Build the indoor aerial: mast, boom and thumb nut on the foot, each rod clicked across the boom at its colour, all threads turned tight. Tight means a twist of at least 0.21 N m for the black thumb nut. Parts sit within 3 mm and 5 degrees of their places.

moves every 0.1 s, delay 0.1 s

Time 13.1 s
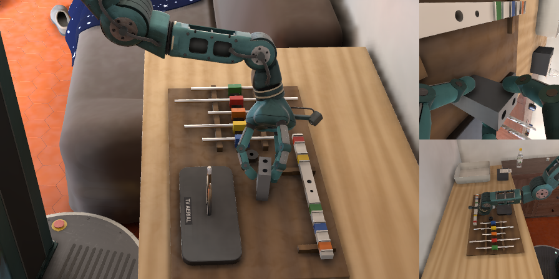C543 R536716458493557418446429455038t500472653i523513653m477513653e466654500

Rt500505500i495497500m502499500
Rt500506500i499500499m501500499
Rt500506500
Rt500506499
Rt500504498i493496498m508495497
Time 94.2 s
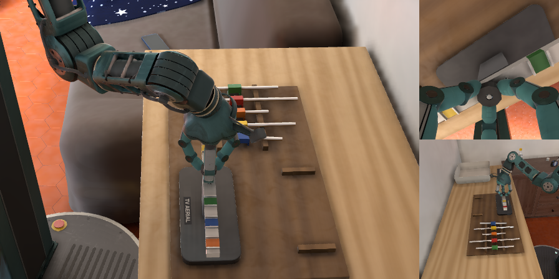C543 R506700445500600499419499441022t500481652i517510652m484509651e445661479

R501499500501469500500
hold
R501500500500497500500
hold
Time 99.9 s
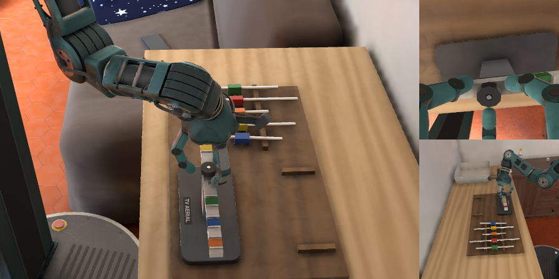C543 R506700445500600500446500416045t500469652i526515653m473516653e450657474

R503482516497504497500
R503481532497504497500
R502488546
R501497554500500500500
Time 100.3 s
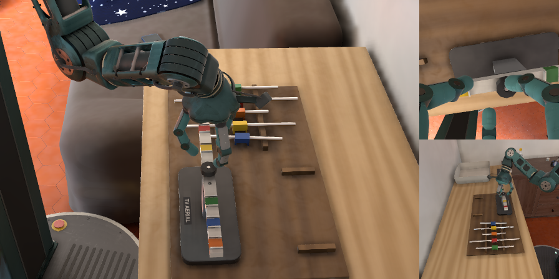C543 R508694454503600496442499419045t500469652i527515653m473516653e448660478

R501504555501498501500
R500513551502497502500
R500520546503497502500
R499523531503498502500
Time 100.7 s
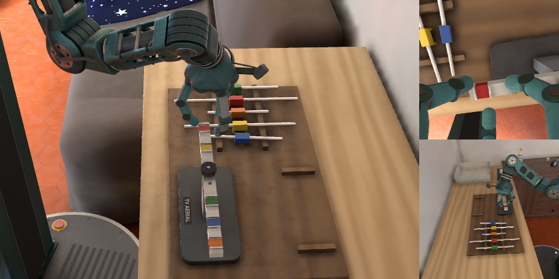C543 R507697476501600498444499417045t500469652i527515653m473515653e443664489

R498522516
R499514505
hold
hold
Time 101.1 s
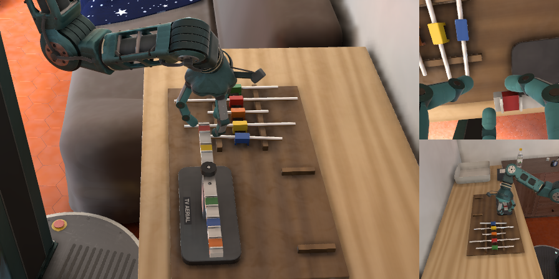C543 R507704482500600499445500416045t500469652i527515653m473515653e439665493

R500500500
R500500500500499500500
R498500500
R497499500
R496499500501500500500
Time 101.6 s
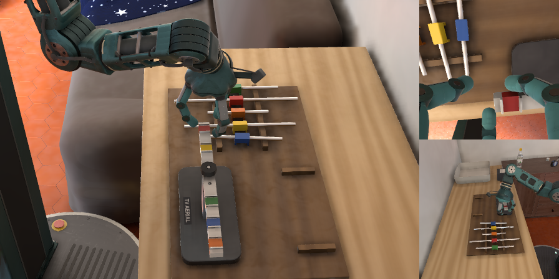C543 R507704482500600500446500416045t500469652i527515653m473515653e439665493

hold
R498500500
hold
hold
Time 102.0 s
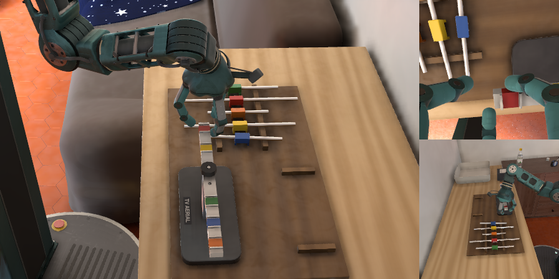C543 R506704482500600500446500416045t500469652i527515653m473515653e438665493

hold
R499500500
R498500500
hold
hold
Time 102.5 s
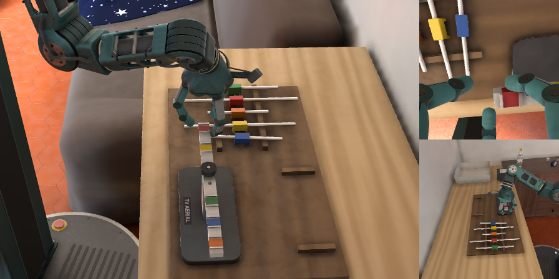C543 R505704482500600500446500416045t500469652i527516653m473515653e438665493

R499500500i500500499
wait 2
R498500500
Ri499499500
R498500499
hold
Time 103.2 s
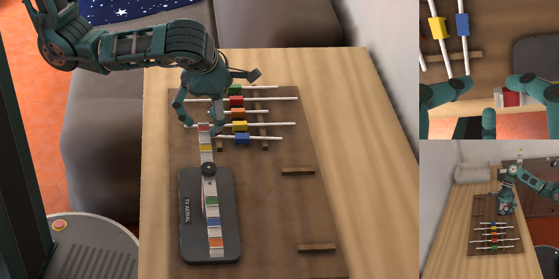C543 R505704482500600500446501416045t500469652i527516652m473515653e438665494

hold
hold
Ri498499500
R498500500
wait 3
R500490496500502501500
R502481490500503500500
R504475475499505500500
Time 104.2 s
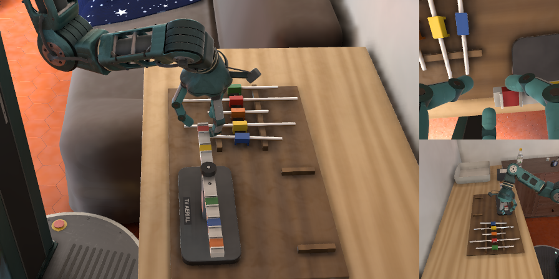C543 R505703482500600500446500416045t500469652i527516653m473515653e438665493

R503475461499507500500
R502479451500508500500i501500500
R501485446500508500500
R501492446499507500500
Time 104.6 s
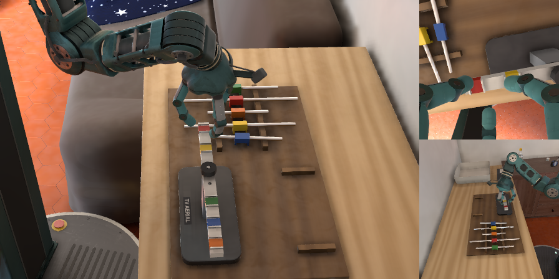C543 R506693468500600500438500421044t500469652i526515652m473515653e444663486

R500498449499507500500
R499506462499506501500
R499510476500505501500
R499509490
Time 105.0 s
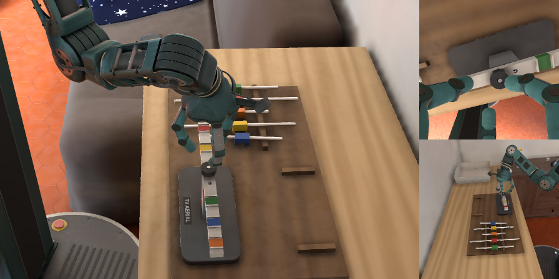C543 R506692447500600500431500428045t500469652i526515653m473515653e449659476

hold
hold
hold
R501504500500494499500
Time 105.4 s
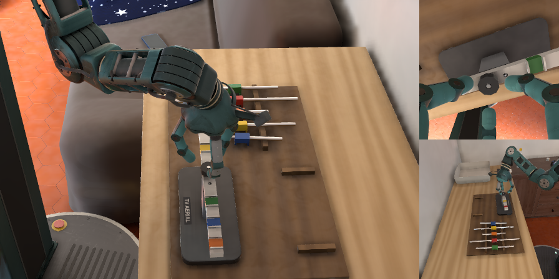C543 R506694445499600500429500429045t500469652i526515653m473515653e449658475

R502508500500488499500
R502511500500485499500
R501510500500486500500
R500508500500492500500
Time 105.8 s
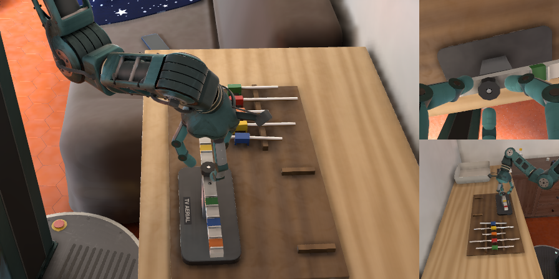C543 R507697445500600500440500420045t500469652i526515653m473515653e450658474

R500506500
hold
hold
hold
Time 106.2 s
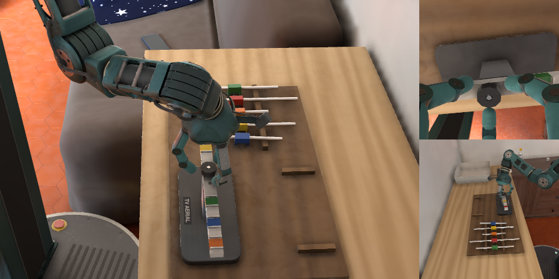C543 R507700445500600500445500416045t500469652i526515653m473515653e450657474

Rt500505500i495497500m505497500
Rt500510500i490494500m510494500
Rt500511500i489494500m511494500
Rt500502499i496498498m504498498
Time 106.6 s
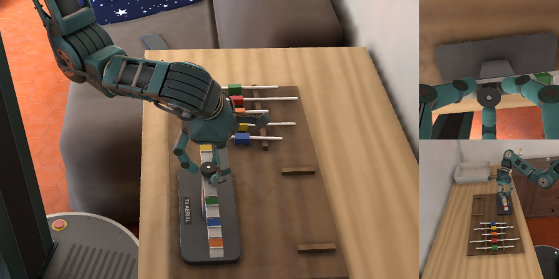C543 R507700445500600500445500416032t500476652i521512653m479512653e450657474

Rt500511495i485491492m516491492
Rt500522488i472484481m528484481
Rt500529483i465480472m535480472
Rt500527484i466480473
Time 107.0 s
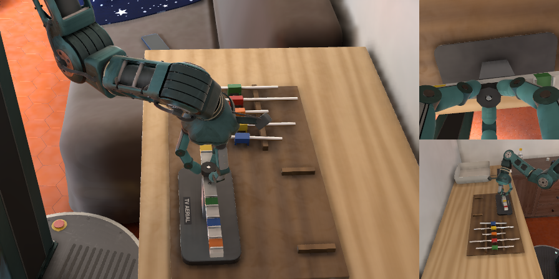C543 R507700445500600500445500416022t500481651i517510651m483510651e450658474

R500499501500510500500
R499499500499529500500i467481474m535480473
R499499501499543500500t500525485
R499499501500548500500t500523487i469483477m533481476
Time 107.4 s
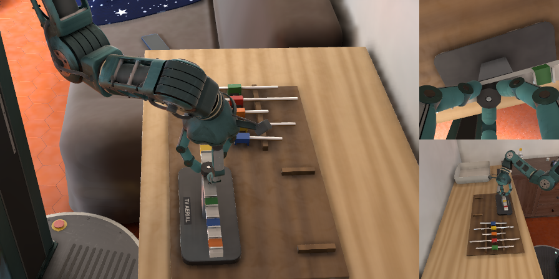C543 R507700445500600499426500433021t500481650i516509651m483510651e448659476

R499499501500549499500t500524486i468482476m533481474
R499499501500550499500t500526485i467481474m535480473
R500499501500549500500
R500499501500550500500
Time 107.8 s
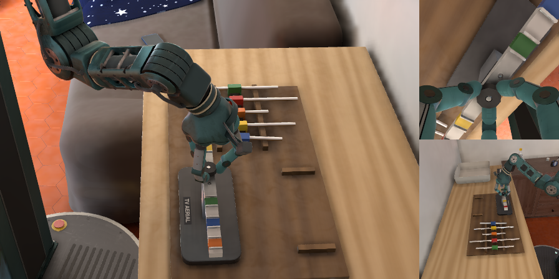C543 R507700445500600500400500496022t500481650i516509651m483510651e442663483

R500499501499540499500
R501499501499521499500
R501499500499507500500
Ri467482474m532482474
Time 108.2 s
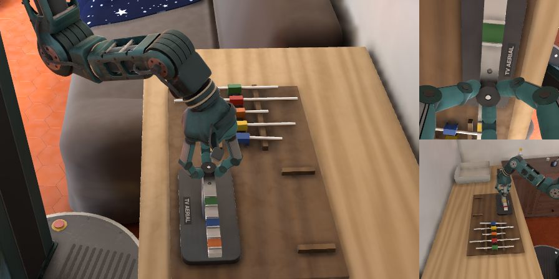C543 R506700445501600500407501538021t500480651i516509651m484509651e439664488

hold
Rt500515493i482490489m518490489
Rt500499500i499500500m501500500
Ri501500500m499500500
R502499499t500499500i501501500m499501500
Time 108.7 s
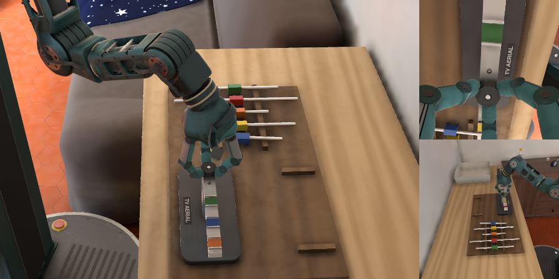C543 R506700445501600500408501538024t500478652i517510651m483510652e439664488

Rt500499500i501501500m499501500
Rt500498499i501501499m499501499
Rt500493500i507504500m493504500
Rt500493501i509505500m491505500
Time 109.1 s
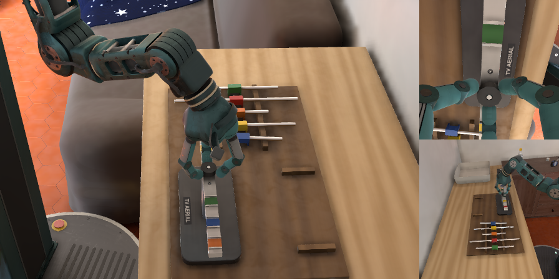C543 R507700445501600500408501539029t500476651i520511651m481511652e439664488

Ri507504501
Ri503502501m497502501
Rt500499500
Rt500499500
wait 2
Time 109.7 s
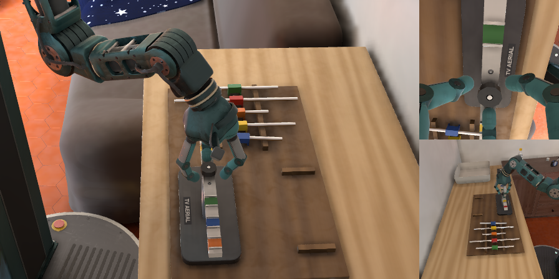C543 R507700445500600499408501539045t500470652i527516653m473515653e440664488

R500500500500483500500
R500500500500467500500
R500500500500459500500
R500500500500461500500
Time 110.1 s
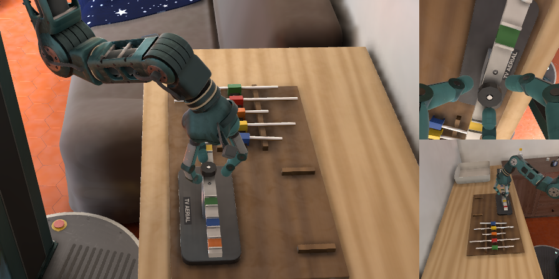C543 R507700445500600499401500511045t500469652i527516653m473515653e440664486

R500500500500475500500
R500500500500490500500
hold
Rt500502500i497499500m503498500
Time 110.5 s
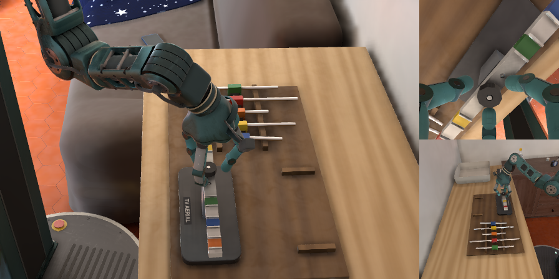C543 R507700445500600499402500480045t500469652i527516653m473515653e442663483

Rt500508500i493496500m508496500
Rt500511500i489494500m511494500
Rt500511500i490494500m510494500
Rt500505497i492495496m510495495
